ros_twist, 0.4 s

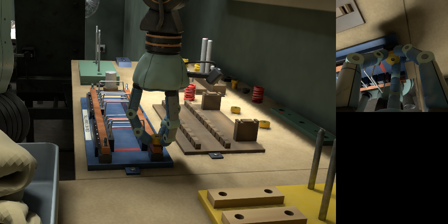R 285 -111 54, 0 0 -100, -74 -68 0, 18, tips 0 -15 145, 17 1 145, -9 15 145. Base. Camera 131 -752 304, 25 92 -30, 97 -24 7

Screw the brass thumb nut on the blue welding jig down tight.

twist: {linear: {x: -0.002, y: 0.000, z: 0.000}, angular: {x: 0.00, y: 0.00, z: -0.24}}
gripper: {position: 0.032}
thumb: {thumb_x: 0.001, thumb_y: -0.001, thumb_z: 0.003}
index: {index_x: -0.004, index_y: 0.011, index_z: 0.002}
middle: {middle_x: -0.008, middle_y: -0.011, middle_z: 0.002}
cmd_vel: {linear: {x: 0.000, y: 0.000}, angular: {z: 0.000}}
